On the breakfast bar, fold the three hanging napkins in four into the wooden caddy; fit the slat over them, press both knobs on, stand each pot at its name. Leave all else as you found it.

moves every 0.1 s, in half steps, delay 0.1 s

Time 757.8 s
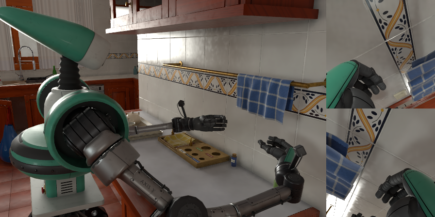C514 R590584472454479586588499547031t515524624i521570625m504570625r487571622l472572609e512601389 L561584531540479411409501459032t515476624i521430626m504429625r487430622l473428609e437601550

B500490500
hold
hold
hold
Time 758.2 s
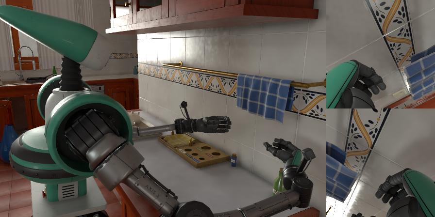C514 R592584467454479586588499547031t515524624i521570625m504570625r487571622l472572609e514601385 L563584526540479411409501459032t515476624i521430626m504429625r487430622l473428609e439601546

hold
hold
hold
hold
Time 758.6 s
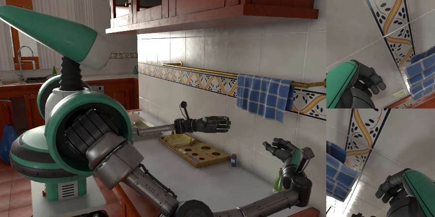C514 R592584468454479586588499547031t515524624i521570625m504570625r487571622l472572609e514601385 L563584527540479411409501459032t515476624i521430626m504429625r487430622l473428609e439601546

hold
hold
hold
hold
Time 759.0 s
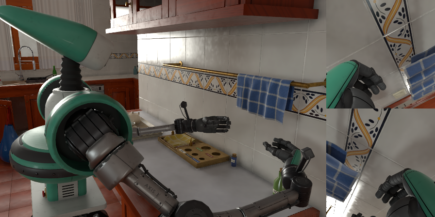C514 R592584468454479586588499547031t515524624i521570625m504570625r487571622l472572609e514601385 L563584527540479411409501459032t515476624i521430626m504429625r487430622l473428609e439601546

R503496501503500501500 L504496500497500499500
R508494504 L511494500
R514488510506502504500 L520488501493498498500e523508476
R519484512508504505500 L528484500490498495500e534508470
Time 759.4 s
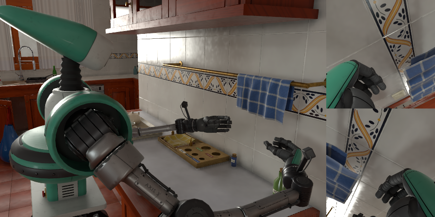C514 R593584468454477586588499547031t515524624i521570625m504570625r487571622l472572609e515601386 L565583527540478411409501459032t515476624i521430626m504429625r487430622l473428609e440601545

R524482512511504507500 L534482500487498494500
R526484512511504507500 L535478502488498496500
R525480514513504506500 L534480500488496496500
R522482513511504507500 L532482501488496496500e538496465
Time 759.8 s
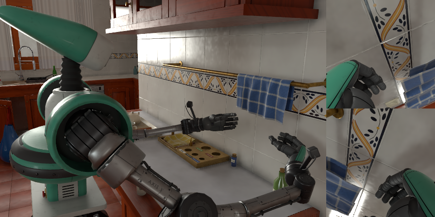C514 R598580471457468585589500545031t515524624i521570625m504570625r487571622l472572609e517599391 L572579528540469414409500458032t515476624i521430626m504429625r487430622l473428609e448601540

R515486512508502505500 L523486500490498497500
R510490505505502502500 L515490499495500498500
L506496500
hold
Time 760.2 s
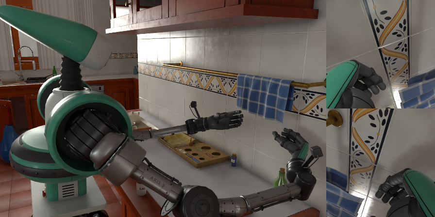C514 R602577473460463583590500544031t515524624i521570625m504570625r487571622l472572609e519597396 L576576528540463416410500457032t515476624i521430626m504429625r487430622l473428609e454600535

R500498500
hold
L500498500
R499494503 L502494499
R498486505r500499500 L501488497i500501500m500501500
R495476508t500504500i500498500m500499500 L502476493
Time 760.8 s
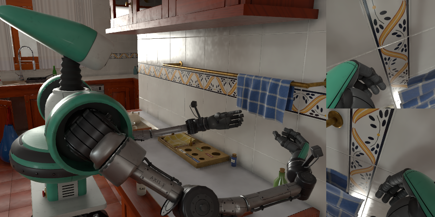C514 R602577473460463584590500543031t515524624i521570625m504570625r487571622l472572609e519597396 L577576528540463416410500457032t515476624i521430626m504429625r487430622l473428609e454599534

R494466513t500501500l500499500 L503464490m501500500r500501500l500501500
R494460513t500504500 L504458488t500499500i500501500m500501500
R494462513t500499500m500499500r500499500 L504462488m500501500
R495472510 L503472490t501495499i500503499l500501500
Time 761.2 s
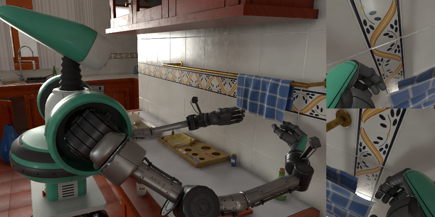C514 R601570475460463584590500543028t515526624i521569625m504569625r488570622l472572609e519597396 L577569526540463416410500457031t515476624i521431626m504430625r487430622l473428609e455598535

R498482507 L502482495t500499500i500501500m500501500
R499490503 L501490497
Li500499500
hold
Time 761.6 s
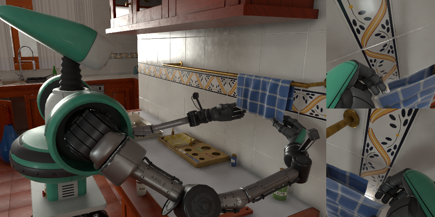C514 R600566477460463584590500544028t515525624i521568625m504569625r488569622l472571609e519596396 L578565524540463416410500457027t515474624i521432625m504431625r487431622l473429609e455597536

R500500500
Rt500502500i500498500m500497500r500497500l500497500 Lt500498500i500503500m500503500r500503500l500503500
Rt500504500i500496500m500495500r500495500l500495500 Lt500495500i500504500m500505500r500506500l500505500
Ri500496500m500495500r500495500l500495500 Li500504500m500505500l500505500
Rt500504500i500496500m500495500r500495500l501495500 Lt500496500i500504500m500505500r500506500l500505500
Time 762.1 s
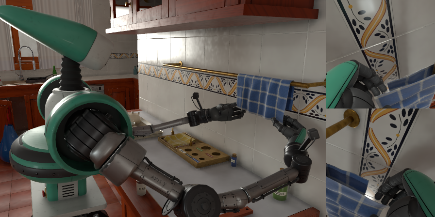C514 R600566477460463584590500543023t515527624i521566625m504565625r488565622l472568609e519596396 L578565524540463416410500457022t515472624i521435625m504435625r487435622l473433609e455597536

Rt500504500i500496500m500495500r500495500l501495500 Lt500496500i500504500m500505500r500506500l500505500
Ri500496500m500495500r500495500l500495500 Lt500496500i500504500m500505500r500506500l500505500
Rt500504500i500495500m500495500r500495500l500495500 Lt500496500i500505500m500505500r500506500l500505500
Rt500504500i500495500m500495500r500495500l500495500 Lt500496500i500505500m500505500r500506500l500505500
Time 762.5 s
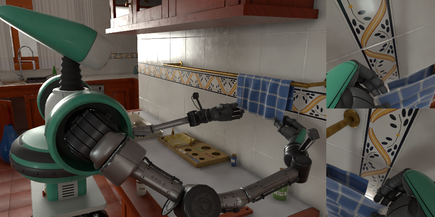C514 R600566477460463584590500543013t515532624i521561625m504559625r488559622l472562609e519596396 L578565524540463416410500457012t515467624i521440625m504441625r487442622l473439609e455597536

Rt500504500i500495500m500495500r500494500l500495500 Lt500496500i500505500m500505500r500506500l500506500
Rt500504500i500495500m500495500r500494500l500495500 Lt500496500i500505500m500505500l500506500
Rt500504500i500495500m500495500l500495500 Lt500496500i500505500m500505500
Rt500504500i500495500m500496500r500497500l500496500 Lt500496500i500505500
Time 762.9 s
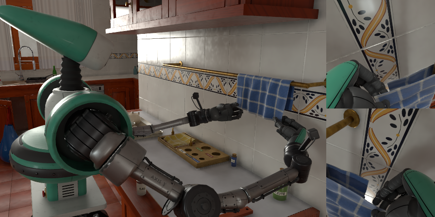C514 R600566477460463584590500543002t515536624i521555626m504553625r487552622l472555609e519596396 L578565524540463416410500457001t515462624i521446626m504447626r487448622l473446610e455597536

Rt500504500i500495500m500495500r500495500l500495500 Lt500495500i500505499m500505500r500504500l500504500
Rt500504500i500494499m500496500l500496500 Lt500494500i500506499m500504500r500505500l500504500
Rt500505500 Lt500493499
Rt500507499 Lt501490497i499506498m500503498
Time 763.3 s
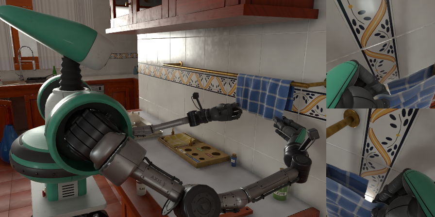C514 R600566477460463584590500543000t515538625i522551626m504548626r487547622l472550609e519596396 L578565524540463416410500457000t515461626i522448626m504451627r487452622l472450610e455597536

Rt500509497i499494498m500496498 Lt503475489i498514494m501508495
Rt502524490i498486494m501492496 Lt505462480i497521490m501512493
Rt505537481i497478490m502489494 Lt506459476i497524488m501512493
Rt506540477i497477488m502488493 Lt505461477
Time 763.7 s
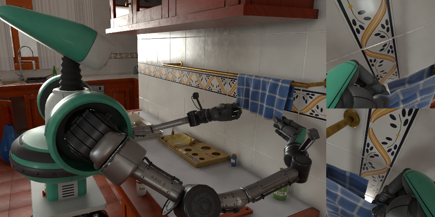C514 R600566477460463584590500543000t515540625i522550626m504547626r487547622l472549609e519596396 L578565524540463416410500457000t515458625i522448626m505452625r487453622l473451609e455597536

hold
Ri497477488
Rt506536479 Lt506464479
L500498500
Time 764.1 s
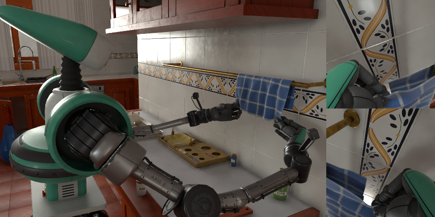C514 R600566477460463584590500543000t514543624i521550626m503547626r487547622l472549609e519596396 L578565524540463416410500457000t515456624i522449626m505452626r487453622l473451609e455597536

hold
hold
hold
hold
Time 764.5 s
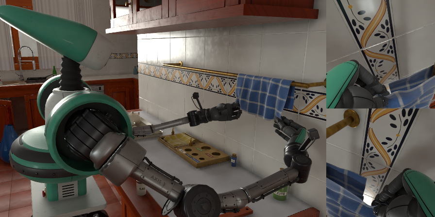C514 R600566477460463584590500543000t514543624i521550626m503547626r487547622l472549609e519596396 L578565524540463416410500457000t515456624i522449626m505452626r487453622l473451609e455597536

hold
hold
R492498495497498503500 L490498497500500504500
R483496489494496507500 L481498494499502509500
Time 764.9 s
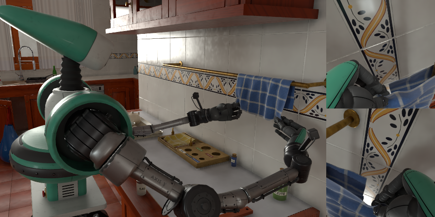C514 R600566477460463584590500544000t514543624i521550626m503547626r487547622l472549609e519596396 L578565524540463416410500457000t515456624i522449626m505452626r487453622l473451609e455597536

R470494481486494514500 L465494487498506518500
R459490477482494520500e491494418 L453492481497510527500
R455488476479492523500 L450492480497510531500
R460488479479492523500 L457492482495508532500
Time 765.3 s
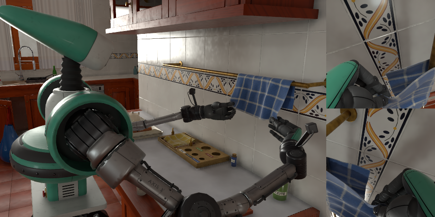C514 R594565473460467586587515546000t514543624i521550626m503547626r487547622l472549609e518597385 L570565522542467415409485461000t516454623i523448626m505453625r487453622l473451609e447596546

R468488484479494523500 L465486485493506533500e458420571
R474486486479494525500 L471486490493506533500e464410563
R474482488480496527500 L473482491493506533500
R474482488478496527500 L473480491493506533500
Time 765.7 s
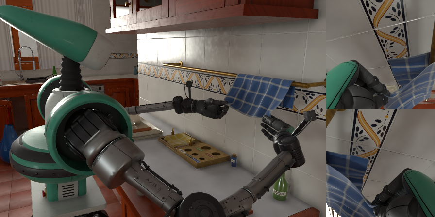C514 R587562470462473588581537546000t514543624i521550626m503547626r487547622l472549609e517590370 L563563519546473415414463465000t516453623i523447626m505454625r487453622l473451609e437581560

R475478490480498527500 L473478491493504533500
R478478491480498527500 L476478492491502533500
R476478492480498527500 L474478493491502533500
R473476491480498527500 L471476492493502533500
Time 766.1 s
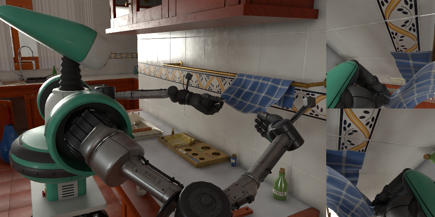C514 R582558468465479591571558540000t514543624i521550626m503547626r487547622l472549609e517580362 L558559518550478416425442470000t516453623i523447627m505455624r487453622l473451609e433563567

R470474488480500527500 L469474490494502534500
R465472487480500527500 L464472490494502534500
R461468487479500525500 L460470489493502533500
R457466488477498525500e499480492 L457466488493500533500e479454501
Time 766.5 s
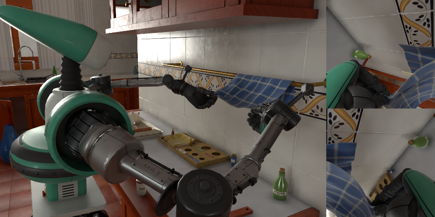C514 R575554466469486594558576531000t514543624i521550626m503547626r487547622l472549609e517571357 L551554516554486417441424474000t516453623i523447627m505455624r487453622l473451609e428551569

R455464489478498527500e504462492 L455466489493500533500e479456501
R453466490481500529500e500462489 L453466488493500533500
R449472489480502527500 L448476487493500533500
R445482489480500527500 L443480485492500531500
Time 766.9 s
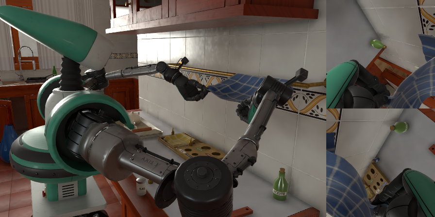C514 R566547464471494596541589518000t514544624i521550626m503547626r487547622l472549609e517564355 L542547514557494418460411478000t516453623i523447627m505455624r487453622l473451609e423542569

R438488487479502525500m502489493 L437488485493500533500
R431490487477504525500 L431492487495498534500
R433494491477504524500 L434494488497496531500
R440498493480504520500 L440498488498494529500
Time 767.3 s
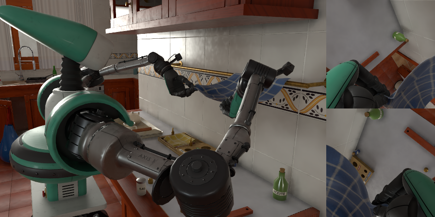C514 R553545461474504596525597502000t514544624i521550626m504547626r487547622l472549609e516560352 L528545512559504420483403482000t516453623i523447627m505456624r487453622l473451609e417539569

R451514495480506516500 L452514492499494526500
R462532495482508515500 L464532494498492524500
R471554498483510513500 L473556495499490522500
R476566498487510511500 L477568496501492519500e485506501
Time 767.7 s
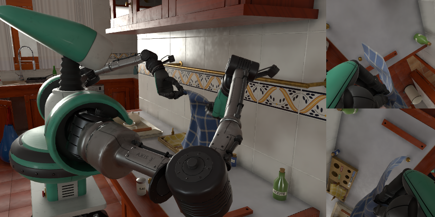C514 R543550460478514597513598488000t514544624i521550626m504547626r487547622l472549609e515558351 L519550510563514423501401483000t516453623i523447627m505456624r487453622l473451609e412538569

R485558499490508508500 L485558499500494513500
R493540498493504505500 L494538500501496508500
R498518501 L498520501
R500506500 L500508500501498502500
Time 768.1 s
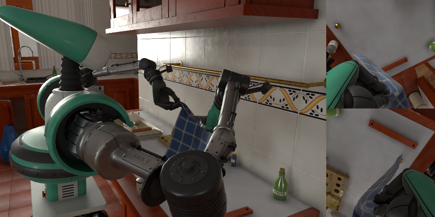C514 R540561460482520596507598481000t513544624i521550626m504548626r487547622l472549609e512558348 L516561510564520426510402483000t516453623i523447627m505456624r487453622l473451609e410540570

L500500500
hold
hold
hold
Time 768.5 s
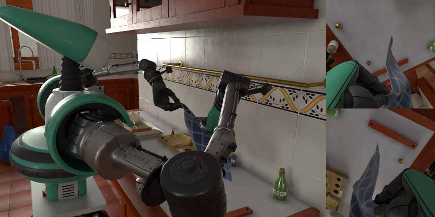C514 R540561460482520596507598481000t513544624i521550626m504548626r487547622l472549609e512558348 L516561510565520427511402483000t516453623i523447627m505456624r487453622l473451609e410540570

hold
hold
hold
hold
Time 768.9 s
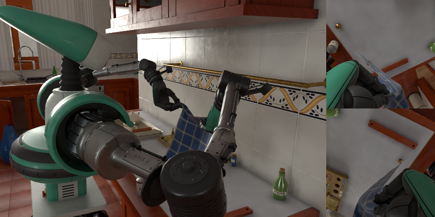C514 R540561460482520596507598481000t513544624i521550626m504548626r487547622l472549609e512558348 L516561510565520427511402483000t516453623i523447627m505456624r487453622l473451609e410540570

hold
hold
hold
hold
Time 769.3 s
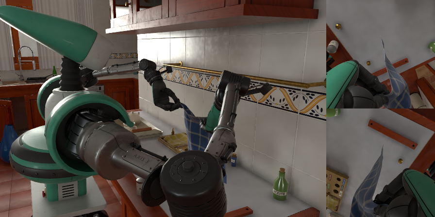C514 R540561460482520596507598481000t513544624i521550626m504548626r487547622l472549609e512558348 L516561510565520426511402483000t516453623i523447627m505456624r487453622l473451609e410540570

hold
hold
hold
hold
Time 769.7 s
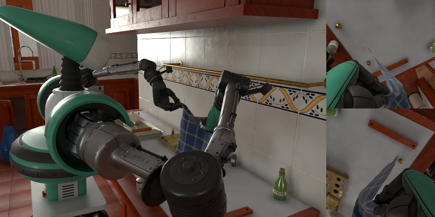C514 R540561460482520596507598481000t513544624i521550626m504548626r487547622l472549609e512558348 L516561510565520426511402483000t516453623i523447627m505456624r487453622l473451609e410540570

hold
hold
hold
hold
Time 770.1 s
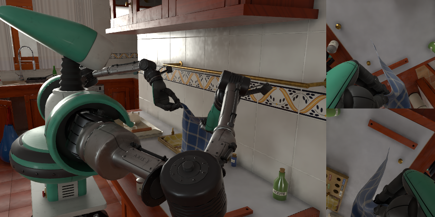C514 R540561460482520596507598481000t513544624i521550626m504548626r487547622l472549609e512558348 L516561510565520426511402483000t516453623i523447627m505456624r487453622l473451609e410540570

hold
hold
hold
hold
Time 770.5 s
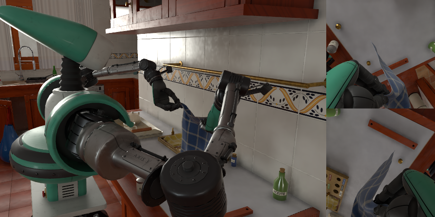C514 R540561460482520596507598481000t513544624i521550626m504548626r487547622l472549609e512558348 L516561510565520426511402483000t516453623i523447627m505456624r487453622l473451609e410540570

hold
hold
hold
hold
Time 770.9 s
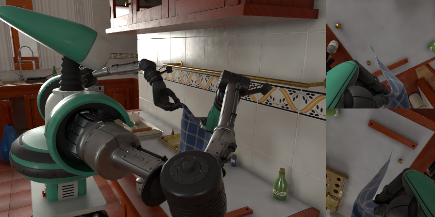C514 R540561460482520596507598481000t513544624i521550626m504548626r487547622l472549609e512558348 L516561510565520426511402483000t516453623i523447627m505456624r487453622l473451609e410540570

hold
hold
hold
hold
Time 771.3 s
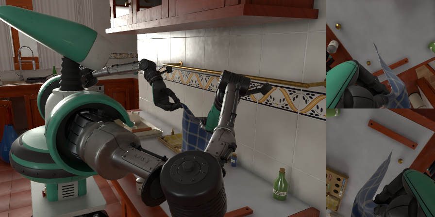C514 R540561460482520596507598481000t513544624i521550626m504548626r487547622l472549609e512558348 L516561510565520426511402483000t516453623i523447627m505456624r487453622l473451609e410540570

hold
hold
hold
hold
